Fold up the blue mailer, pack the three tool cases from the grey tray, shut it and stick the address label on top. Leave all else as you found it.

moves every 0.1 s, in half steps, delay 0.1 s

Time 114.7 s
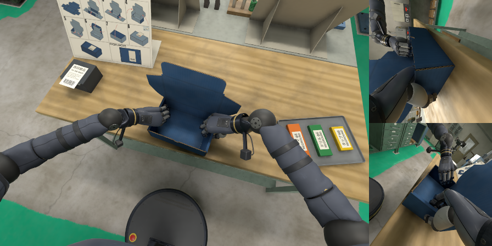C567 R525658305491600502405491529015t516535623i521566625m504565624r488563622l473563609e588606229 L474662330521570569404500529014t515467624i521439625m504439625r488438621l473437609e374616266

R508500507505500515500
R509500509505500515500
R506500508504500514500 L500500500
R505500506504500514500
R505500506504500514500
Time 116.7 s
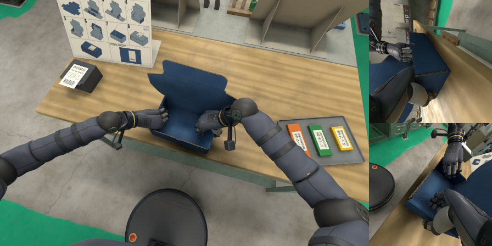C567 R524659306518598494406519528040t515520624i521576625m505574626r488572621l473574609e583603240 L473662327521570569404500530004t515463624i520444625m504443625r487442621l472443609e373617264

R495504498497500488500t500501500i500498500 L496498486
Ri500496500 L498500490499498498500t503474488
R500500500t500503500
Rt500504500i500499500m500499500r500496500l500497500
Rt501508499i500498499m500497499
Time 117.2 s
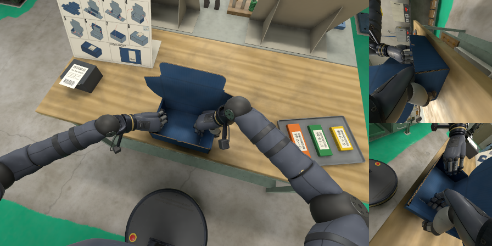C567 R523660306524597492407525528041t515519624i521574626m504575625r488574621l473576609e581602243 L472662325520570569404500528004t516462624i522444625m504443625r488443621l473443609e372617261

hold
R500500500500498496500t500509498i500496499m500495499r500498500l500498500
R503500501498498492500t500509499i500496500l500498500
R502500499498498492500t500509499i500496500m500496500
R502498499497500495500t500510498i500496499m500496499r500499500l500498500
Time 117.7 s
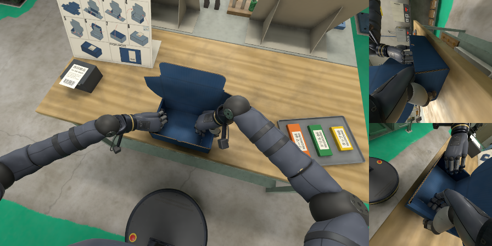C567 R524660306528596492408529526031t515526624i521571625m504572625r488569621l473571609e581602244 L472662325520570569404500528004t516463624i522444625m504444625r488443621l473444609e372617262

R502498499499500498500t500511498i500494499m501495499r500497500l500497500
R504496498502500504500t501511497i500494499m501494499
R504496498501500506500t501512497i500494499l500498500e510494493
R504496498501500506500t501513497i499494499m500495499r500498500l500498500
R506496499503500512500t501514497i499493499m500494499l500498500
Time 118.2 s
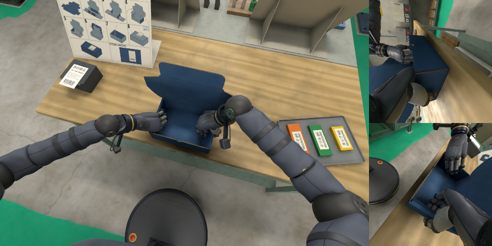C567 R525659306526596492407527526024t515529623i521567624m504569625r488567621l473568609e582601243 L472662325520570569404500528004t516462624i522444625m504444625r488443621l473444609e372617262

R508496498506500517500t501515496i499493499r500498500
R508496498505500520500t501516495i500491498m500493498r500498499l500498500
R508496498506500522500t501517495i500490498m500492498r500497499l500497500
R505496497506500522500t501517494i500489497
R505496497506500522500t501518494i500489497m500492498
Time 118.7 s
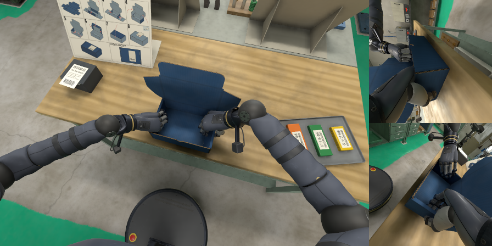C567 R526658306509600497404509527018t515533623i521566625m504566625r488565621l473565609e586602237 L473662325521570569404500529004t516462624i522444625m504444625r488443621l473444609e372617261

R508496498507500523500t502519493i500488496m500491497l500499500
R508498498507500523500t502520493i500487496r500497499l500499500
R508498498506502522500t502520493m500490497
R506498499505502520500t502521492i499486495m500490496l500499500
R504498498504500514500t502522491i499485495m501489495r501496499 Lt501474489i498515494
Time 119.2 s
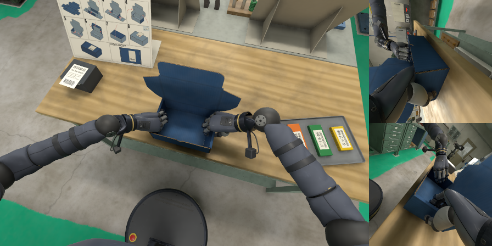C567 R527657306485599504405485527015t515535623i522565625m504565626r487565621l473564609e588606228 L473662325521570569404500529004t516462623i522443625m504443625r488443621l473444609e372617262

R502498499t502523491l500498499
hold
hold
hold
hold
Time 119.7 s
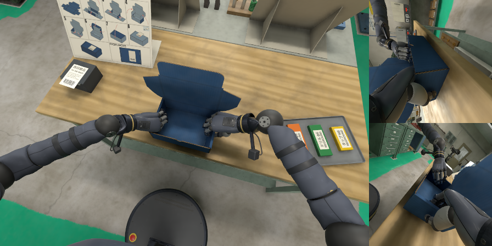C567 R527657305483599505405483527013t515536623i522564625m505564625r488564621l473563609e588606228 L473662325521570569404500529004t516462624i520443625m504443625r488443621l473444609e372617262

hold
Rt502521491m500490496r500496499
hold
hold
hold
